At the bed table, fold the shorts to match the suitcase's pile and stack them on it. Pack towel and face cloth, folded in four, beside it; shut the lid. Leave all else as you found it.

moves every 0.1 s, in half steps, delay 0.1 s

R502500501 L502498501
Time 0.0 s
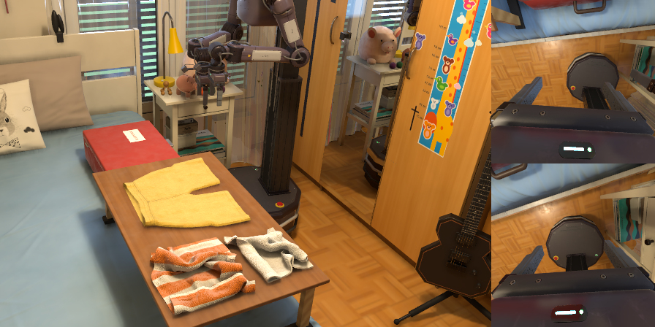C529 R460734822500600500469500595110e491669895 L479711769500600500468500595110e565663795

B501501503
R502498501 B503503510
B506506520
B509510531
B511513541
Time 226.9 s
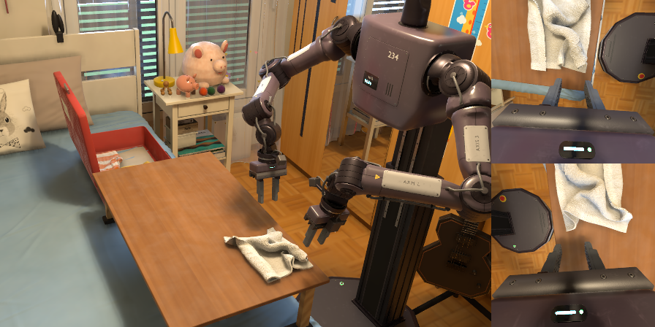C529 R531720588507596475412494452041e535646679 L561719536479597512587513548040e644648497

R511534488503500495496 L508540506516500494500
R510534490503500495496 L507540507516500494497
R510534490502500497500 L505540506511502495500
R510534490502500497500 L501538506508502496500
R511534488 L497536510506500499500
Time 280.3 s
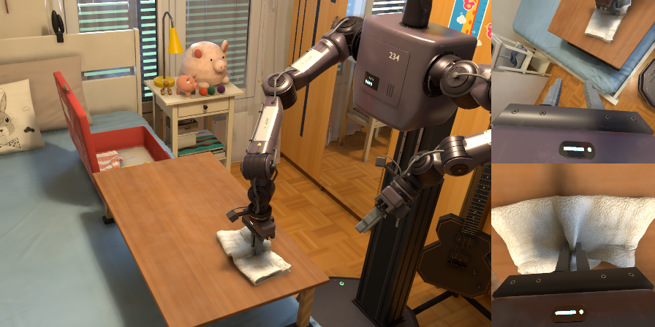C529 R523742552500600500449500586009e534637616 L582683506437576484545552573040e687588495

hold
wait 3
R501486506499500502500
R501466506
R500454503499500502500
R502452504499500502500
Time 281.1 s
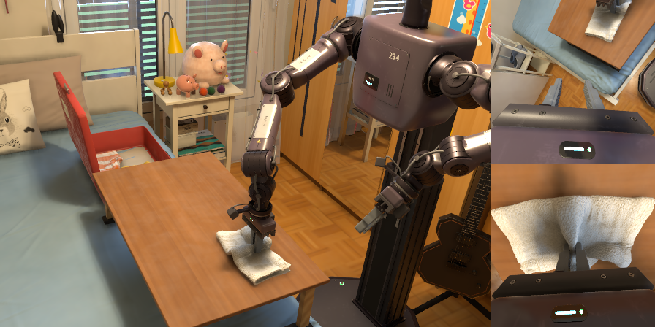C529 R523737552499600499449500586009e531635619 L582683506437576484545552573040e687588495

R502454504498500503500 L502498504
R502454504
R502454504499500502500
R499454504499500502500
R501456506498500503500e487476505
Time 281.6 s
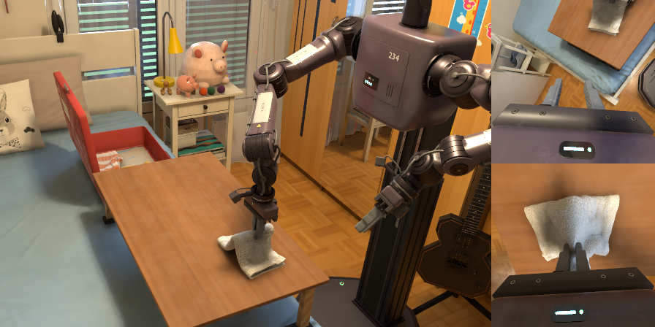C529 R523726552497600498449500586009e527631623 L582682506437576484545552573040e687588495

R501456506498500503500e487476508
R500454507498500503500
R499456509498502506500
R497454510498502506500
R498456513497500505500e484472516
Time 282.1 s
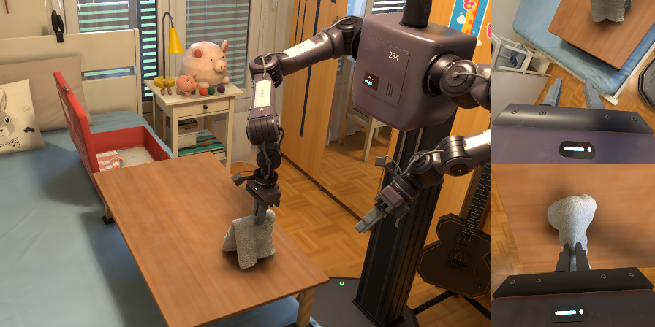C529 R522714554493600496450500586009e523626627 L582682506437576484545552573040e687587495

R497456515497500505500e482458512
R497456515498500503500e484456513
R497456515498500503500e486454510
R497460515497502505500e489458509
R499474512
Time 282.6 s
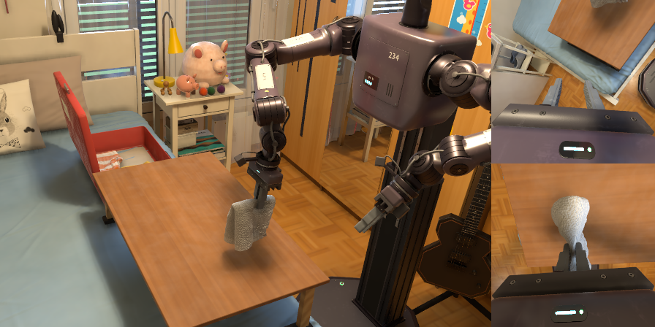C529 R521702557489599493450500587009e519615632 L582682506437576484545552573040e687587495

hold
hold
hold
hold
hold
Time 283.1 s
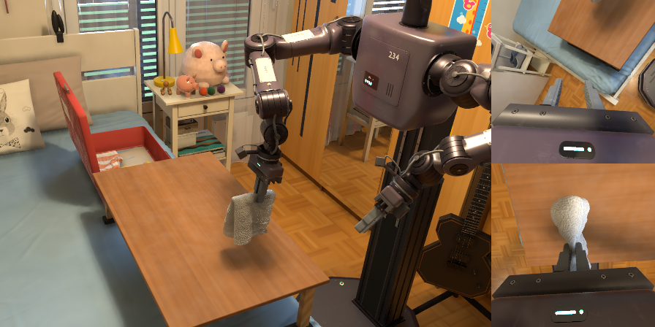C529 R521699558488599493451500587009e518612633 L582683506437576484545552573040e687587495

hold
hold
hold
hold
hold
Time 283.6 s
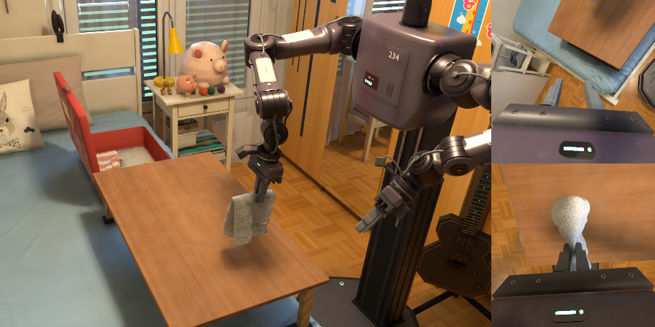C529 R521699558488599493451500587009e518612633 L582682506437576484545552573040e687587495

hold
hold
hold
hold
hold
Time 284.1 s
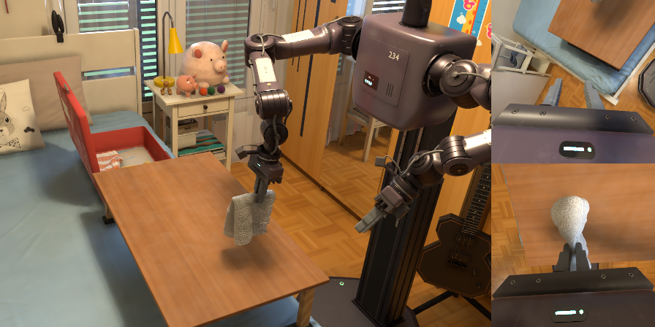C529 R521699558488599493451500587009e518612633 L582682506437576484545552573040e687587495

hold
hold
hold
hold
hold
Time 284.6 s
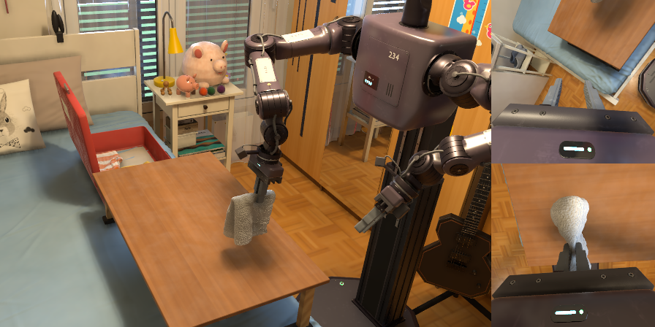C529 R521699558488599493451500587009e518612633 L582682506437576484545552573040e687587495

B500499500
B500491500
B499478500
B498464500
B498453500
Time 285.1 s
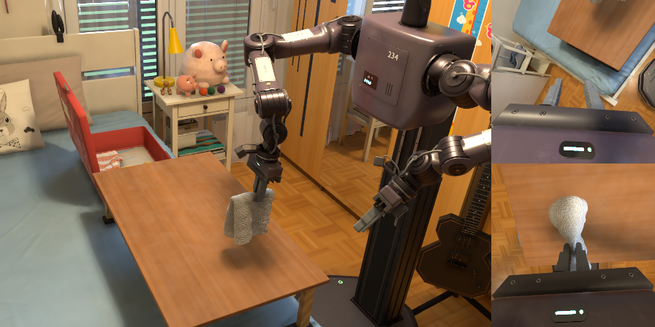C529 R520699560487599493451500587009e516612637 L581683509437576484544552573040e685588498

B498444500
B498440500
B498439500
B498442500
B498448500
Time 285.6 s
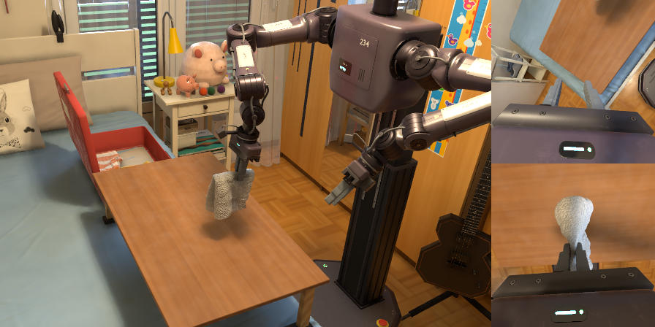C529 R505699589488599492451501587009e502612664 L566682537437576484545552573040e671588525

B498456500
B498468500
B499481500
B500493501
B499495504
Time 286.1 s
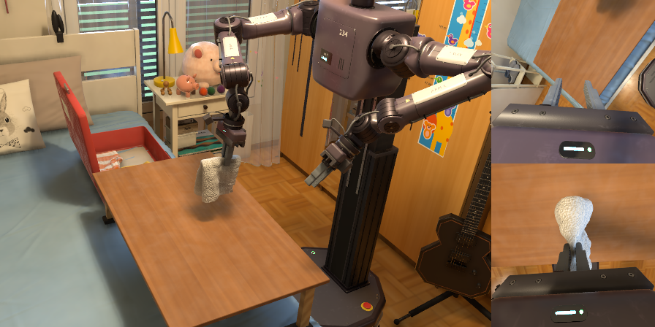C529 R495699608488599492451501587009e492612682 L556682557438576483545552573040e661587544

B496490509
B493482514
B490475519
B488467523
B486461528
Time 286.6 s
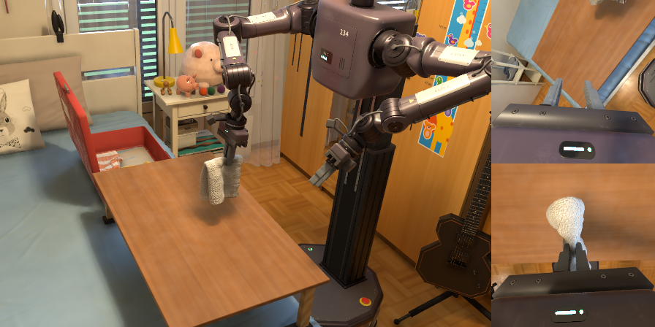C529 R497699610488599493447500585009e490612686 L560683561438576482541552575040e665587554

R502498501500498500500 B484456533
B483452537
B482447541
B481443543
B479440546
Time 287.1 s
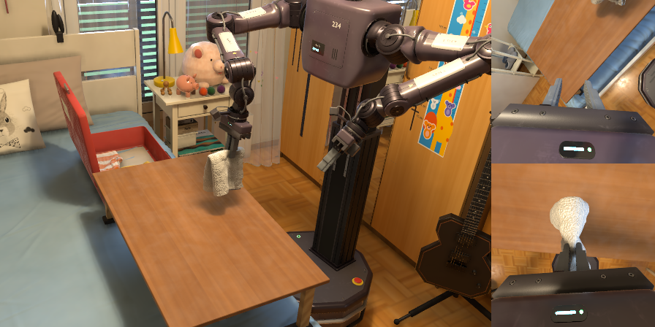C529 R499699622489599491436500577009e483612696 L568683582441576474531552580040e673587588

B478437548
B478435549
B477433550
B477433551
B477433551
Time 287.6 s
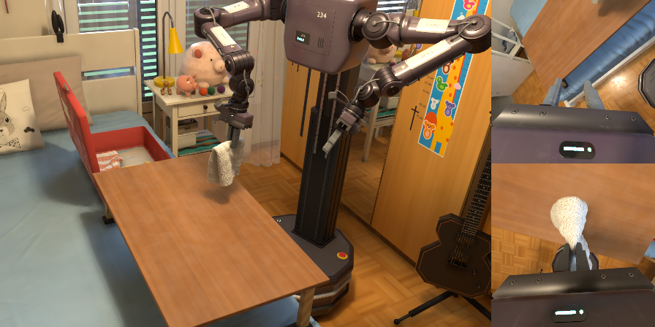C529 R499699641491599489422500563008e467612711 L575682616448576462515552584040e676588648

B478433550
B478435549
R499500502 B479438547
B480441545
B481445542
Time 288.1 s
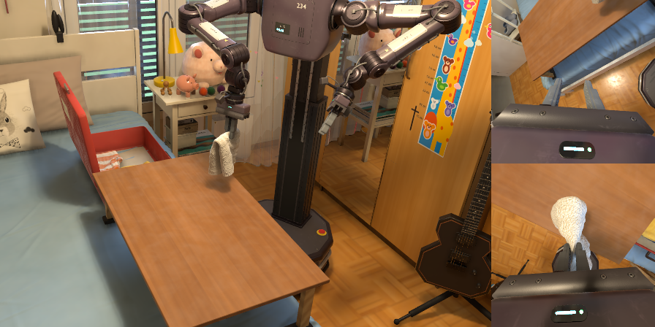C529 R497699657493599487413500549008e455612719 L575682644455576454500552585040e671588689

B482449539
B483454535
B485460531
B488466526
B490471522
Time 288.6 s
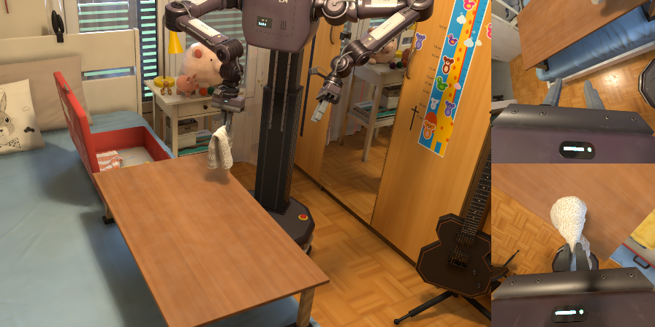C529 R492699670495599486406500534008e441612725 L572682670463576447487552584040e659587730

B492478517
B494485512
B497492506
hold
hold
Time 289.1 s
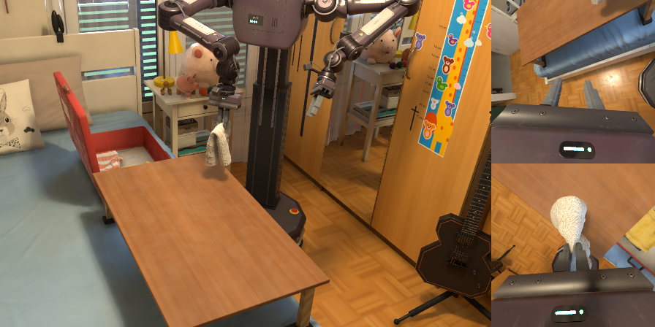C529 R490699674496599486405500530008e437612726 L570682678465576445483552584040e655587740

hold
hold
hold
hold
hold
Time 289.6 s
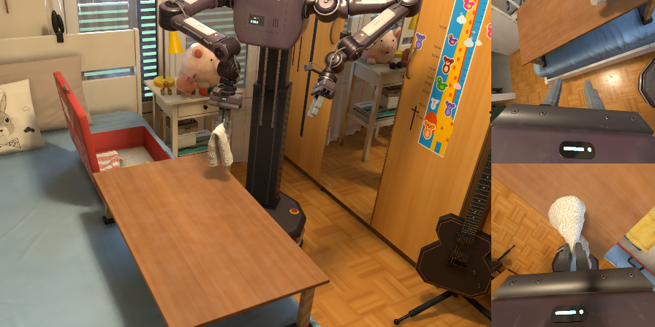C529 R491699673496599486405500530008e437612726 L570683677465576446483552584040e655587740

hold
hold
hold
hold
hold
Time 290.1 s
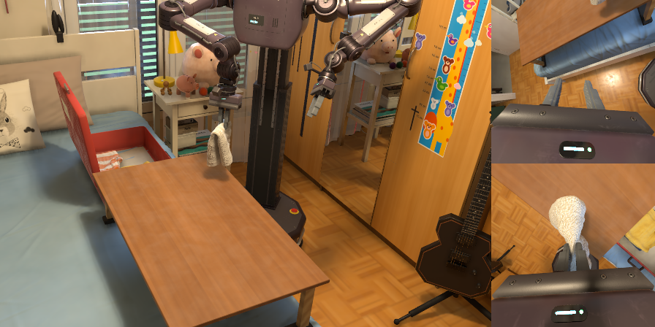C529 R491699673496599486405500530008e437612726 L570683677465576446483552584040e655587740

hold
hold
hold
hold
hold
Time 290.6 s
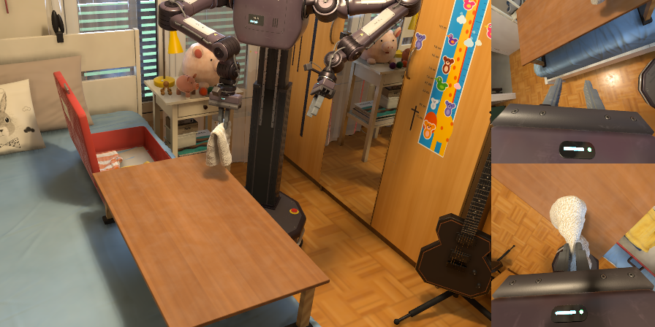C529 R491699673496599486405500530008e437612726 L570683677465576446483552584040e655587740

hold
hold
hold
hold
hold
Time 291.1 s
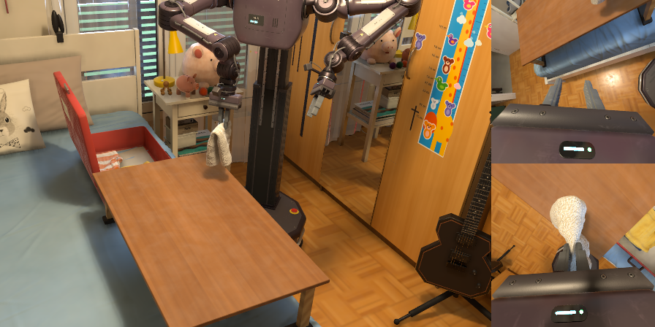C529 R491699673496599486405500530008e437612726 L570682677465576446483552584040e655587740

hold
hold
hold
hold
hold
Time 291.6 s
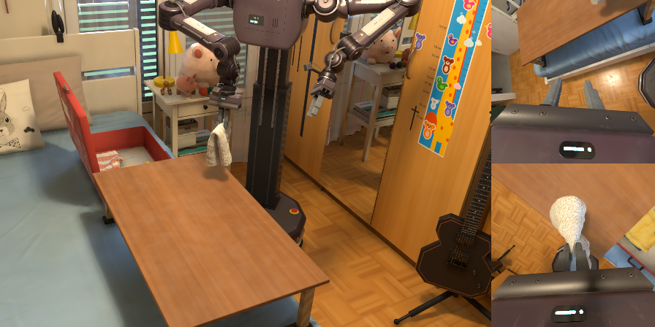C529 R491699673496599486405500530008e437612726 L570682677465576446483552584040e655587740

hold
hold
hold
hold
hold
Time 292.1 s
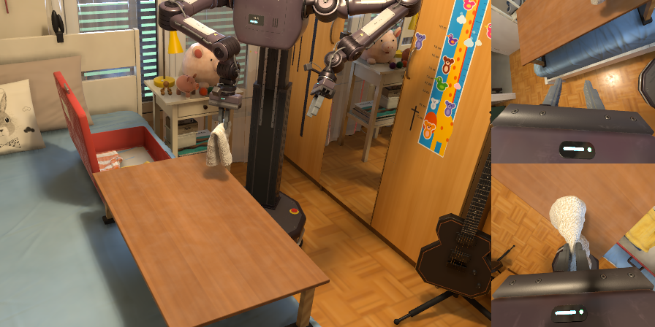C529 R491699673496599486405500530008e437612726 L570683677465576446483552584040e655587740

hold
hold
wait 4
R471498521500506500500
R442500537500512500500
R429502545500512500500
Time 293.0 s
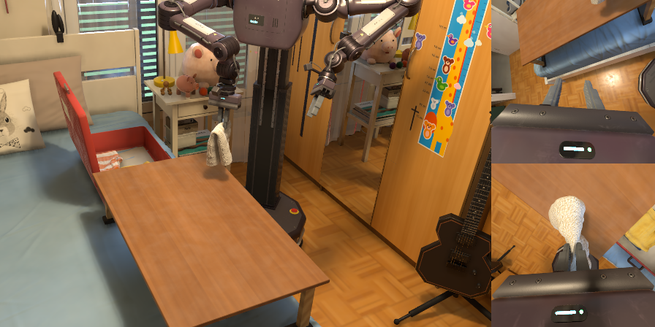C529 R488699675495599486405500532008e435612727 L570683677465576446483552584040e655587740

R430502546500512500500
R434502544500514500500
R437502544500514500500e453492545
R438504547500514500500
R436504548500516500500
